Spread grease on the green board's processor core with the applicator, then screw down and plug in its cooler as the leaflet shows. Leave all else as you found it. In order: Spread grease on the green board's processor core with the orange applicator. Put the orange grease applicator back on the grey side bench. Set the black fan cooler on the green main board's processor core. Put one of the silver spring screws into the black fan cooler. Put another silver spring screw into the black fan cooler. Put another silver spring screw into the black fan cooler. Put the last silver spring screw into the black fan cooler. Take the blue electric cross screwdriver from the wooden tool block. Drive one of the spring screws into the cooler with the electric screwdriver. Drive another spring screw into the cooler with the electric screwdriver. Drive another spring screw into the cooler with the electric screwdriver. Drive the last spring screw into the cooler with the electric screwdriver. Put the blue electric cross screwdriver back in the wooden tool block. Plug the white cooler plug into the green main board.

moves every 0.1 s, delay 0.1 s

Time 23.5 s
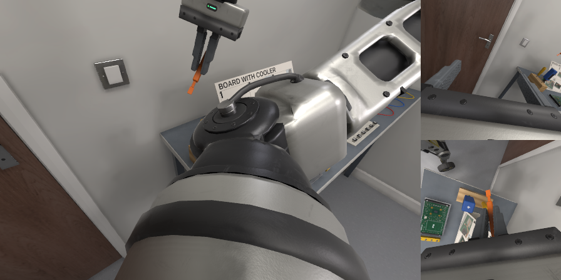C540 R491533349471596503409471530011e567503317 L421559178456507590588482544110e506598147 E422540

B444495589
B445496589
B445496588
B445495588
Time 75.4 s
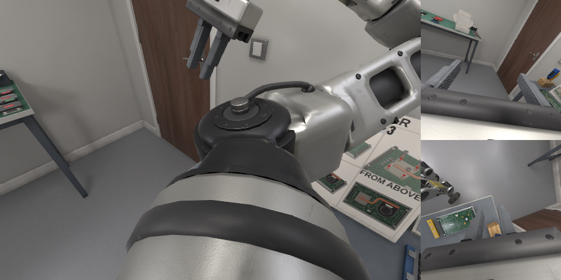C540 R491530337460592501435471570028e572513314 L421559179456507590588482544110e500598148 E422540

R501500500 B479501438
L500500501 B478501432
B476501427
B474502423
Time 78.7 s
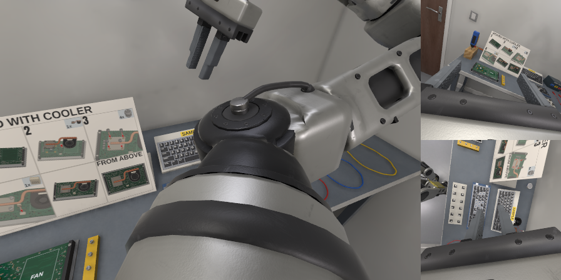C540 R491530337460592501435471570028e571513314 L421559179456507590588482544110e499598148 E422540

hold
hold
hold
hold
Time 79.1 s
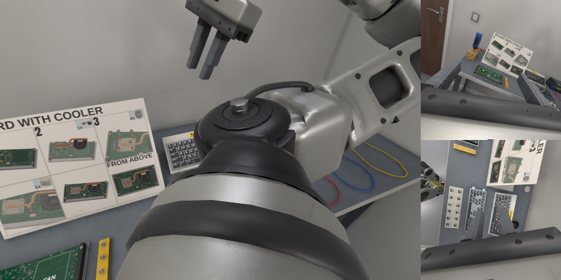C540 R491530337460592501435471570028e572513314 L421559179456507590588482544110e500598148 E422540

hold
hold
R499500501500501500540
R494503509498505499540e494499511
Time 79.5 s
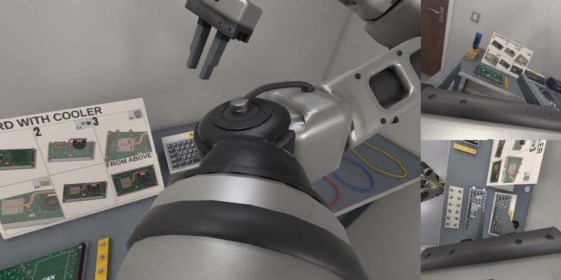C540 R491530337460592501435471570030e572513314 L421559179456507590588482544110e500598148 E422540

R488507519495509497528e487500525
R480511531492515496500e479500536
R475513538490520495500e474493536
R474516541490523495500
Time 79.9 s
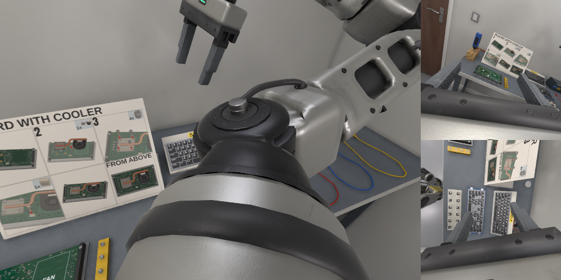C540 R485533346464593499446480582073e564512327 L421559179456507590588482544110e500598148 E422540

R476518543491526495500
R479520543493528495500
R482522541494528495500
R486524538495529495500
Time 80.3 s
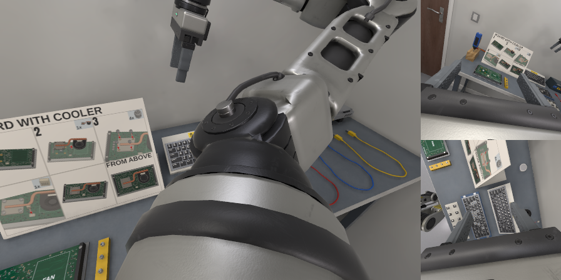C540 R475541364471596498480496598073e553506336 L421559179456507590588482544110e500598148 E422540

R491525535497530495500
R496525533499530496500e484489507
R500526530500530497500
R505528527502530498500
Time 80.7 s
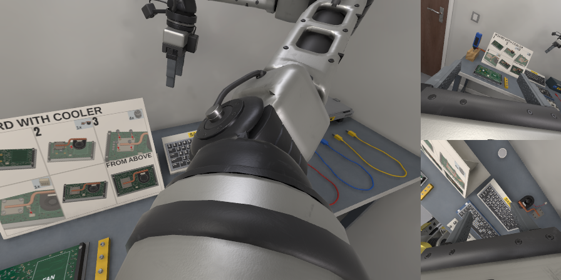C540 R472551379479598505523500597073e545502340 L421559179456507590588482544110e500598148 E422540

R510529525503529498500
R515529523504529499500
R519530521505529500500
R523530520506529501500
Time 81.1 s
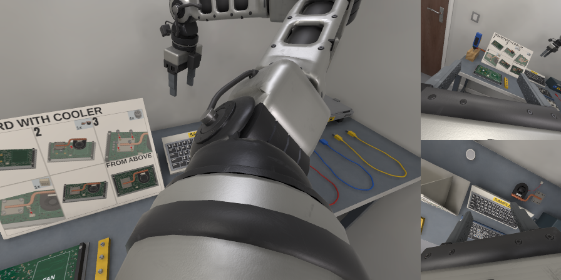C540 R476564389485598517562496579073e544500340 L421559179456507590588482544110e500598148 E422540

R527530520507529502500
R530529521507529503500
R533528522506529503500
R534527526506529502500e496503504
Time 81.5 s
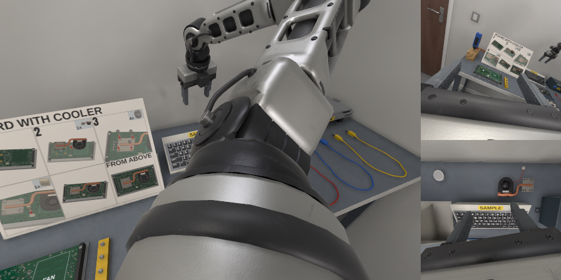C540 R488577398492595531589492545073e543497339 L421559179456507590588482544110e500598148 E422540

R534527531505529501500
R528524534503530500500
R523520534502530499500
R517519530502530498500
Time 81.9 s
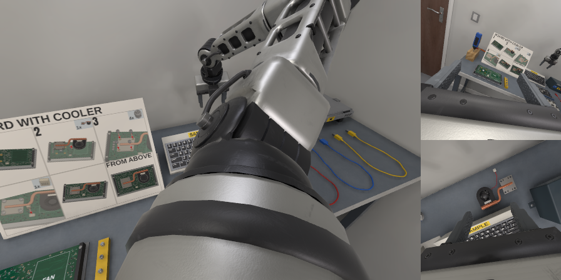C540 R501587411506593536600492503073e538502345 L421559179456507590588482544110e500598148 E422540

R513520526502529497500
R509520521503529498500
R508520516504530498500
R508520512504530499500
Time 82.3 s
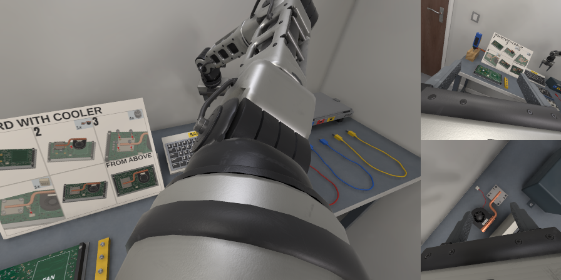C540 R507596422524591533592490461073e528513352 L421559179456507590588482544110e500598148 E422540

R507521509504529500500
R507521506504529501500
R507521503504529502500
R507520501504528502500
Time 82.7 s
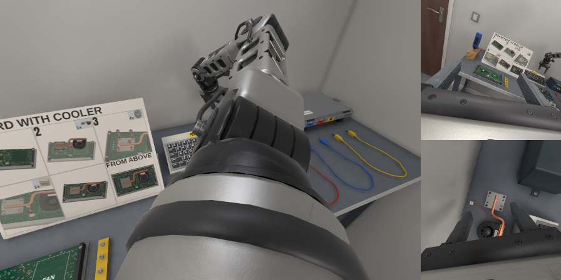C540 R510605425536590524566493425073e522525356 L421559179456507590588482544110e500598148 E422540

R506519500504526502500
R505515500504520501500
R503510500503513501500
R502505500501506501500
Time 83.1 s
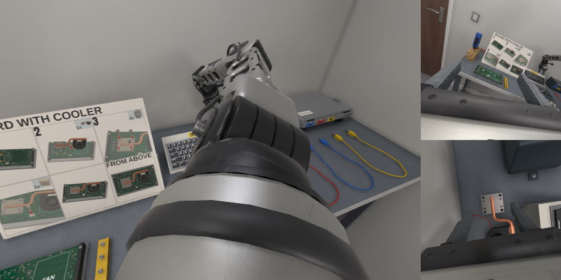C540 R512612425541590516538499407073e518534357 L421559179456507590588482544110e500598148 E422540

hold
R500500500500500500500
hold
R500501500
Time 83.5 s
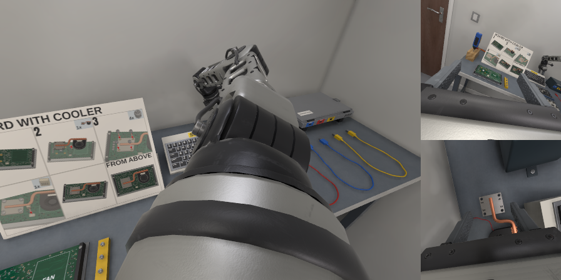C540 R513613425541590515534500406073e517534357 L421559179456507590588482544110e500598148 E422540

R502507501
R503515501
R503521500
R503522500
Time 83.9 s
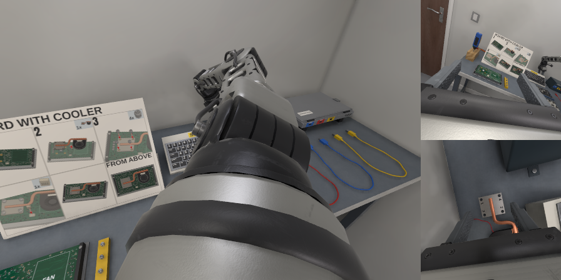C540 R513617425541590515534500406073e516538357 L421559179456507590588482544110e500598148 E422540

R502519500
R502514501
R501507501
R500502500
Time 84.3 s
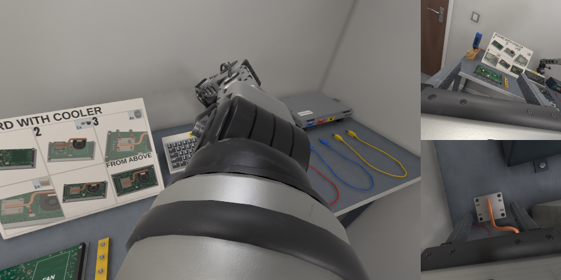C540 R514624426541590515534500406073e513543356 L421559179456507590588482544110e500598148 E422540

hold
hold
R500500500500500500460
R500500500500500500460
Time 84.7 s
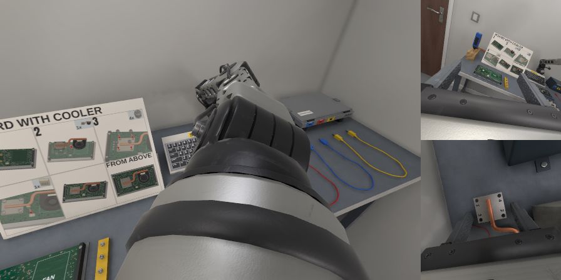C540 R514624426541590515534500406068e513543356 L421559179456507590588482544110e500598148 E422540

R500500500500500500460
R500500500500500500490
R500500500500500500490
R500500500500500500490
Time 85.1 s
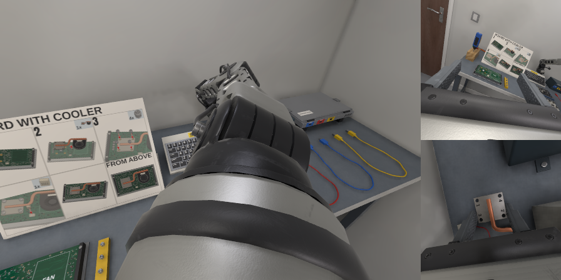C540 R514624426541590515534500406055e513543356 L421559179456507590588482544110e500598148 E422540

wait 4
E507501
E527502
E558504
E592507
E621509
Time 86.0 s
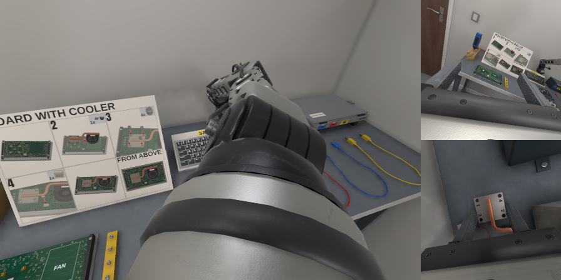C540 R541624421543590509521500402055e531543353 L415559190469507595593482532110e489598148 E430541

E641510
E650511
E646511
E631510
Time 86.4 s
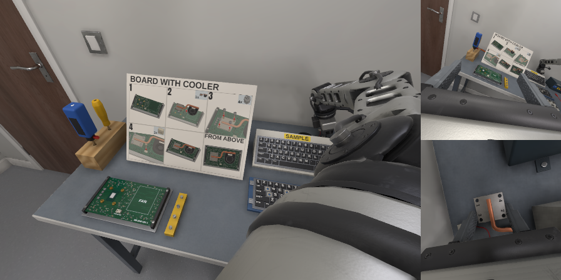C543 R641623365541590484464500407055e594542314 L407558243527507596595482475110e446597167 E464543

E604508
E569505
hold
hold
